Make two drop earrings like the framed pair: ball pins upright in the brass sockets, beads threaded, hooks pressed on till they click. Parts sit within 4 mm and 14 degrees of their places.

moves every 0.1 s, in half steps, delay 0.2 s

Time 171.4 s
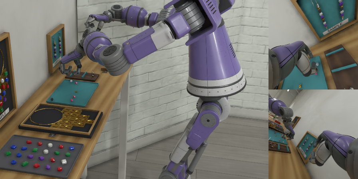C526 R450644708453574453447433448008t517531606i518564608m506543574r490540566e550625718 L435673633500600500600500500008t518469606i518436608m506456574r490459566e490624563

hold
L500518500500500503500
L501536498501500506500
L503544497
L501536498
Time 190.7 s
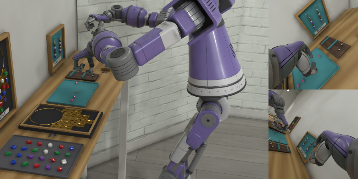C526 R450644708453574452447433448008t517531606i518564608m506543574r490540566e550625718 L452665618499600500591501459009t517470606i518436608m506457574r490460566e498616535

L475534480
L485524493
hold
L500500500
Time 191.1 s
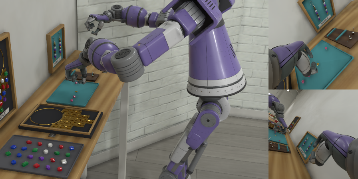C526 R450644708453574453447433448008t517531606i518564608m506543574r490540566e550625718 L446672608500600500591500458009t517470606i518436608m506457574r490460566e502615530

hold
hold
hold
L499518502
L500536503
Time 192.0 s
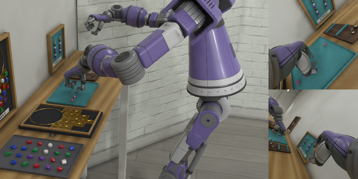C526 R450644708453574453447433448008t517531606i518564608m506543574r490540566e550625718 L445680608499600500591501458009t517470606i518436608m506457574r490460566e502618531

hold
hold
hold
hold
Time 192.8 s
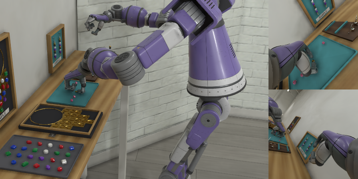C526 R450644708453574453447433448008t517531606i518564608m506543574r490540566e550625718 L445683608499600500591501458008t517470606i518436607m506457574r490460566e502619532

Lt500495500i500505500
hold
hold
Li500504500
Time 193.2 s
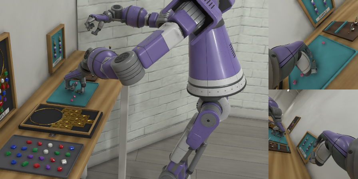C526 R450644708453574453447433448008t517531606i518564608m506543574r490540566e550625718 L445683608499600500591501458005t517467606i518439607m506457574r490460566e502619532

Lt500499500i500504500
Lt500498500i500504500
Li500504500
Lt500500499i500501499m500499499
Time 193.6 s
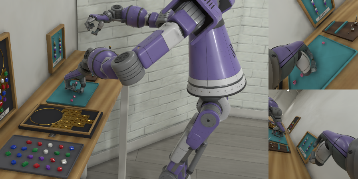C526 R450644708453574453447433448008t517531606i518564608m506543574r490540566e550625718 L445683608499600500591501458000t517465606i518443608m506457574r490460566e502619532

Lt501498498i501503498m500500497r500500497
hold
L502490501t501497499i501504499m500500497
L503474503t500497499m500500497r500500497
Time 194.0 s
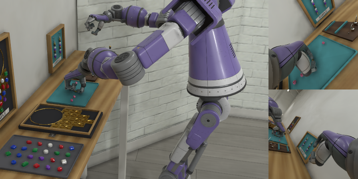C526 R450644708453574453447433448008t517531606i518564608m506543574r490540566e550625718 L445683608499600500591501458000t518465606i519443607m507457573r490460564e502619532

L506462518m500500497
L513462534500498500500m500500497r500500497
L524462559
L531460578500496500500t500496498m500500497r500499498
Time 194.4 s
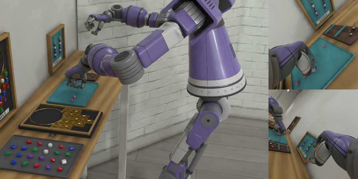C526 R450644708453574453447433448008t517531606i518564608m506543574r490540566e550625718 L446678610499600500591501458000t518465606i519444608m507457569r490460561e502618532

L537458590
L538458592500496500500e470516571
L538460589m500499498r499499499e469510578
L538460589498498499500e472510583
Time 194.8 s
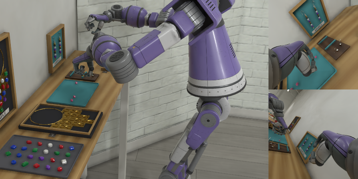C526 R450644708453574453447433448008t517531606i518564608m506543574r490540566e550625718 L453669627499600501592501460000t518465606i519444608m507457566r490459559e497621541

L539460590498498499500e474510590
L538458592500496500500e477506593
L538460592500496500500e482502597
L536460588e488496596
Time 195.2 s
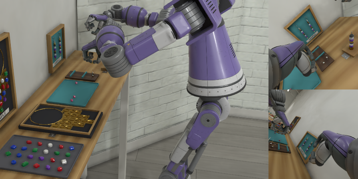C526 R450644708453574453447433448008t517531606i518564608m506543574r490540566e550625718 L461660645500600500592500462000t518465606i519444608m507456564r489458558e491624558

L536460588500498500500e492492597
L538464589500496500500e498488600
L536476582
L531488572502498501500
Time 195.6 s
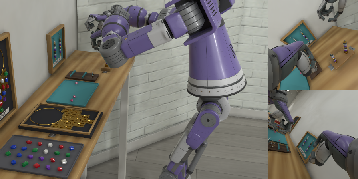C526 R450644708453574453447433448008t517531606i518564608m506543574r490540566e550625718 L470651667500600500594500465000t518465606i519444608m507456564r489458558e488622585

L520510548
L511522525t500497499i500504497
L504522508
hold
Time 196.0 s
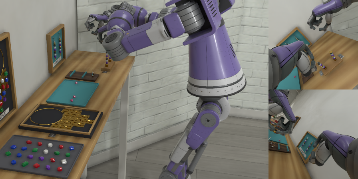C526 R450644708453574453447433448008t517531606i518564608m506543574r490540566e550625718 L475652678499600500594501466000t518465606i519444608m507456564r489458558e491623596

hold
hold
hold
L500506500
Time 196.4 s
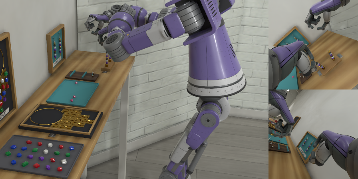C526 R450644708453574453447433448008t517531606i518564608m506543574r490540566e550625718 L475653678499600501594501466000t518465606i519444608m507456564r489458558e491623596

L499510502
L499512502
L500512500
L500516500
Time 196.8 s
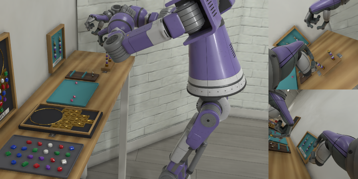C526 R450644708453574453447433448008t517531606i518564608m506543574r490540566e550625718 L474654678499600501594501466000t518465606i519444608m507456564r489458558e491624595

L500518500
L500512500
hold
hold
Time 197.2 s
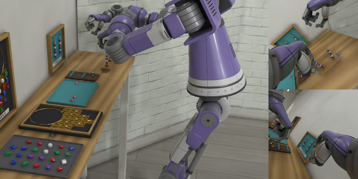C526 R450644708453574453447433448008t517531606i518564608m506543574r490540566e550625718 L474658678499600501594501466000t518465606i519444608m507456564r489458558e492625595

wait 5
Rt500498500i500501500 Lt500498499i500502499
Lt500500499i500501500
Lt500501500i500499500
Lt500502500i500498500
